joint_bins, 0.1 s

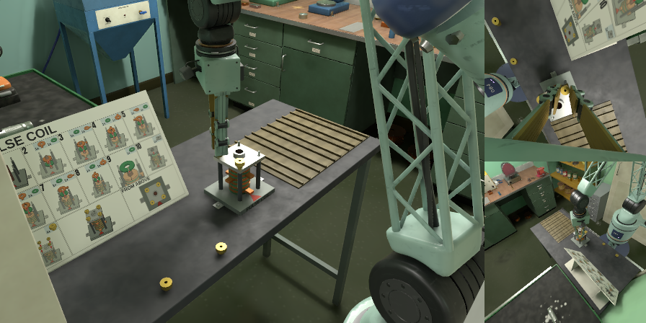R joints 22 17 119 0 44 -70, 576 -215 154, 0 0 -100, 75 -67 0, 24. Torso joints 15. Base. Camera 57 509 693, 44 -71 -55, -85 -53 0

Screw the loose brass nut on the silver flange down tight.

128 128 128 128 128 159 28 128 128 128 128
